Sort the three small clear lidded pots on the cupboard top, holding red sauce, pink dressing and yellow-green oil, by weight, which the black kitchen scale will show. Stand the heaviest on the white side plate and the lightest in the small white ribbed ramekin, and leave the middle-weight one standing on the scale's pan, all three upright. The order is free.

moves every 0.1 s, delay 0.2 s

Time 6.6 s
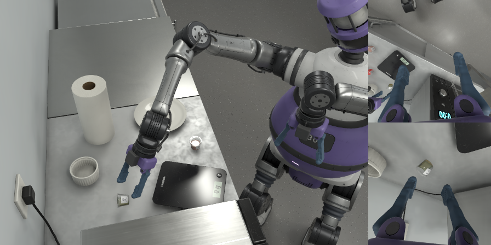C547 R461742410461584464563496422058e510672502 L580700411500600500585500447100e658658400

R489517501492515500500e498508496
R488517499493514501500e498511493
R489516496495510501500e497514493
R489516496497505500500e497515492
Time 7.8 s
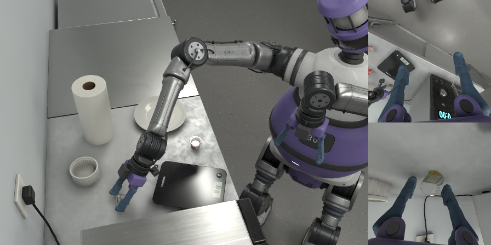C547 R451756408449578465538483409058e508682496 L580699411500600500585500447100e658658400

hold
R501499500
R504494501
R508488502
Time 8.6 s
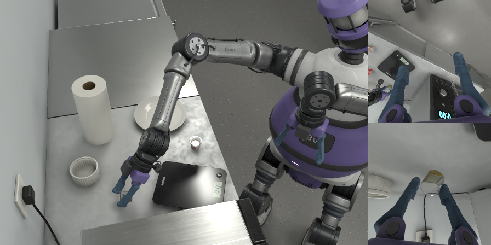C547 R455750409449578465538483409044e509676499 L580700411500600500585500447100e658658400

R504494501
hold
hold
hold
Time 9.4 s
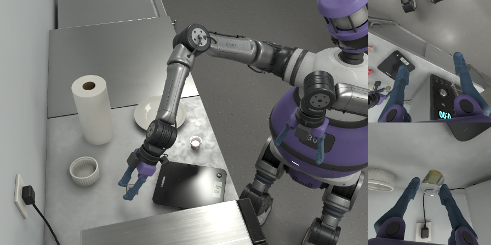C547 R461745411448579467535484408044e509673502 L580700411500600500585500447100e658658400

R538498515505514500500e503497497
R540499516505515500500e504497494
R541498516506514500500e505498491
R541499516506514500500e502504490
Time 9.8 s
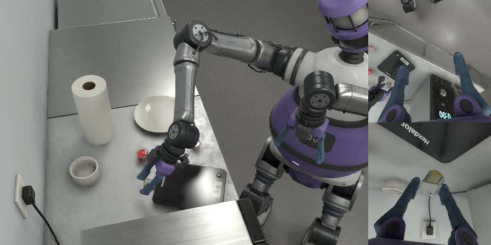C547 R476744417443580482517490402044e511671501 L580700411500600500585500447100e658658400

R541503516505514499500e498513490
R539507515505512499500e496517490
R529513511e497516491
R518516506501502500500e498512493
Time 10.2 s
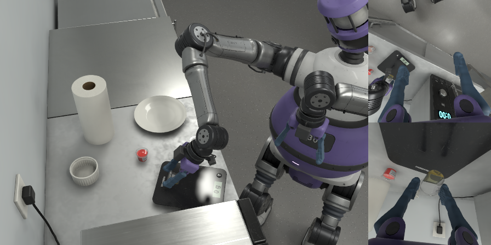C547 R494744423441581500496498400044e510675497 L580700411500600500585500447100e658658400

R509515503e498509496
R503511501
R500506500
R500503500500500500514
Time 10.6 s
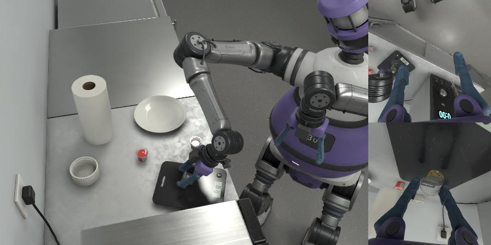C547 R502750426441581504493500400044e509679495 L580699411500600500585500447100e658658400

hold
R500501500
hold
R500500500500500498500
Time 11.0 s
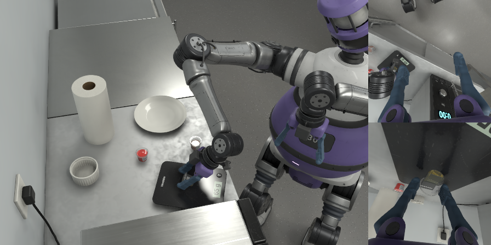C547 R502751426441581504493500400056e509679495 L580700411500600500585500447100e658658400

R500500500499501492500
R500501500498502486500
R500501500498502484500
R501501500498501483500e496498512
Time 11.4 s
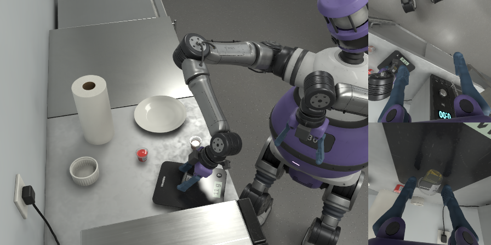C547 R502752426448585504492499400058e508680498 L580700411500600500585500447100e658658400

R501501500498501483500e498494511
R501500500497502483500
R501500500497502483500e495503510
R501501500498502483500e497502508
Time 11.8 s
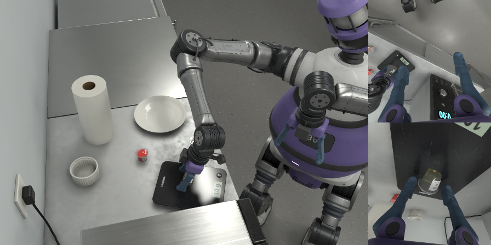C547 R502752426472596502489498401058e506680503 L580699411500600500585500447100e658658400

R501501500498502483500e498501506
R502500500498502483500e498502505
R501500500497502483500e498501504
R501501500497501483500
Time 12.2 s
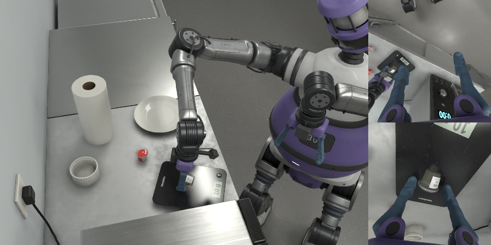C547 R503752426498600498485498401058e505681505 L580700411500600500585500447100e658658400

R501500500498501484500e498505501
R501501500498502484500e499504499
R502500499498502483500e499505499
R502500500498502483500e498507497
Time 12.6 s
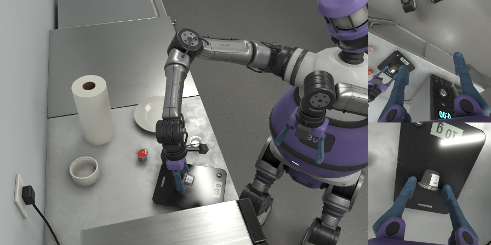C547 R503753426523597494482498402058e504682506 L580700411500600500585500447100e658658400

R502500500498502483500e500505495
R501500500498501484500e502502493
R500500500498501491500
hold
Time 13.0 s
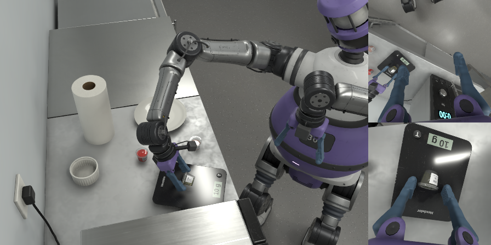C547 R504752426547588490479500402058e504685504 L580700411500600500585500447100e658658400

R500500500500500499500
hold
hold
R498501502500500497500e502498497
